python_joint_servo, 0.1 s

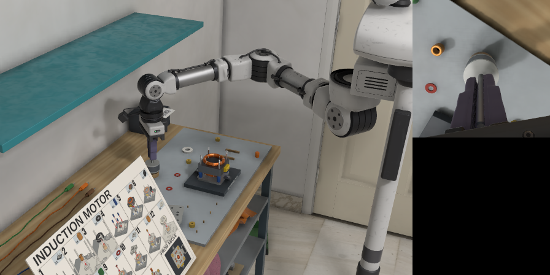R joints 38 95 -95 88 95 -85 5, 805 58 904, 0 1 -100, 70 -72 0, 8. Torso joints 645. Base. Camera 102 1380 1733, 33 -83 -46, -93 -38 2
arm.servo_j([0.666, 1.656, -1.656, 1.535, 1.663, -1.480, 0.090])
arm.gripper.move(0.008)
torso.move(0.645)
base.move(0.000, 0.000, 0.000)

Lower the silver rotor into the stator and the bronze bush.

arm.servo_j([0.667, 1.682, -1.655, 1.537, 1.690, -1.482, 0.088])
arm.gripper.move(0.000)
